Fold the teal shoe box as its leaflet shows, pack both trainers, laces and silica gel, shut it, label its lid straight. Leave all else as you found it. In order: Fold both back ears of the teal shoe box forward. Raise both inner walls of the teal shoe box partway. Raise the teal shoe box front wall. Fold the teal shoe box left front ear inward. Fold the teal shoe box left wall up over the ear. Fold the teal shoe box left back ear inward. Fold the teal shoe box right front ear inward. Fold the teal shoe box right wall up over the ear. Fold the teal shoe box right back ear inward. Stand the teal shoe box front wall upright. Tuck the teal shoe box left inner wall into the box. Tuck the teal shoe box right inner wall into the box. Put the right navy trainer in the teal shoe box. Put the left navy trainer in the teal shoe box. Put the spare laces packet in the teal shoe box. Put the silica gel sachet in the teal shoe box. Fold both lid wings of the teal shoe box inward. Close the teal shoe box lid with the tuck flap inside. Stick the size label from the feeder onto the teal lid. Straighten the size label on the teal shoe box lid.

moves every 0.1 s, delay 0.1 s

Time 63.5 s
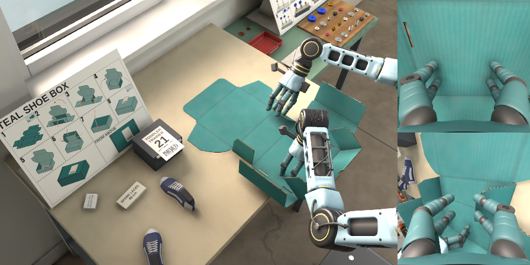C552 R566747471460582459556557560032t518476631i519524631m481526631r481476631e655701458 L578768427500600500569500573090t518554631i519447631m481448631r481553631e579719351

R492473543522503497500t500509497i500487496m500489496r500513496 L496510501e497498501
R484496551531505497500t501500500i500501500m500499500r500501500 L495510502
R483514551534505497500t500497501i500504501r500497501 L494510502
R491534538533505495500 L494510503
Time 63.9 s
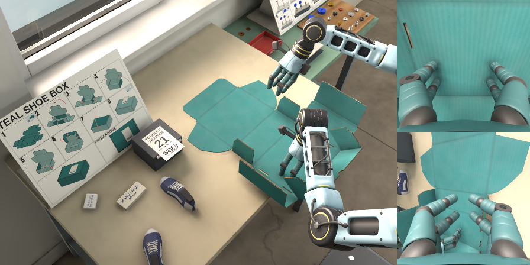C552 R565739484461590479559542569018t519482629i519516629m481518629r481484629e654695462 L578768427500600500569500572091t518554631i519446631m481447631r481553631e578719352

R501548522528504492500
R513554500521505488500 L495510502
R521551487514505486500
R517535486508505489500
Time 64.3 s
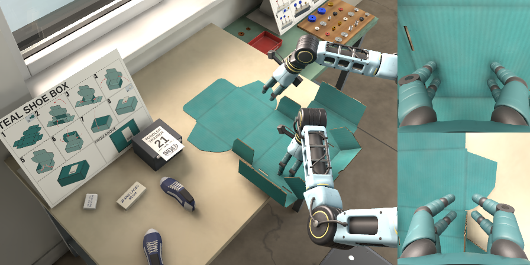C552 R564753494469594512565512575029t518477631i519522631m481522631r481478631e652697459 L577768428500600500569500572094t518555631i519445631m481446631r481555631e578718352

R509518493
R501506498501501498500
hold
R499501500
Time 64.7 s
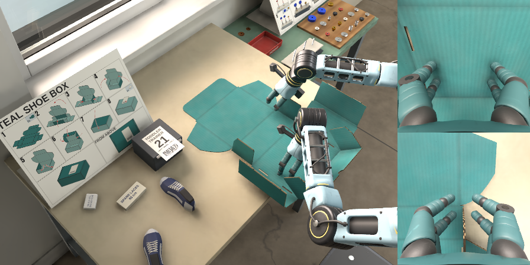C552 R569762491478595520569500573029t518477631i519522631m481522631r481478631e653701457 L577768428500600500569500572094t518555631i519445631m481446631r481555631e578718353

Rt500490500i500492500m500496500r500491500
Rt500474500i500483494r500481502
Ri500483494r500481501
Ri500483493r500481500
Ri500484491r500482498
